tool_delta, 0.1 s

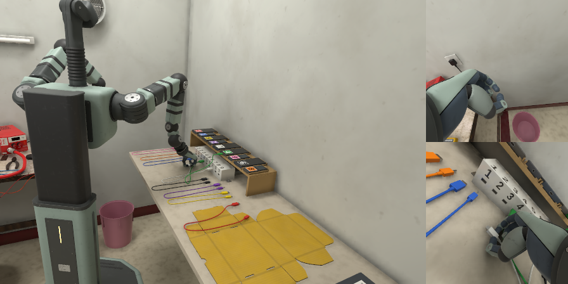R -79 650 1396, -4 99 11, 92 0 40, 3, tips 15 27 90, 16 48 91, 5 37 57, -8 34 51. L -608 446 1641, 31 87 39, 78 0 -63, 1, tips 15 -30 90, 15 -49 91, 6 -36 62, -8 -34 55. Base. Camera 647, 3 33 94, 100 -8 0

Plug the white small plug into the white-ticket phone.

R499500502501500500497t500505498i501495498m500500497r500500498 L500500500500500500499t500500500i500501500m500500500r500500500 B500500500
